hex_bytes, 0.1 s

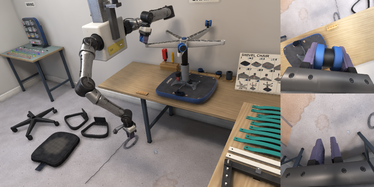R -207 1009 1105, -1 100 0, -62 -1 78, 18. L -45 504 1591, -27 96 -13, -44 0 90, 46. Base. Camera 1640, -7 52 85, 99 14 0

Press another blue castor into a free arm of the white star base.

800800800800800800CFA7F98008167F27FF7FC9F0800800800
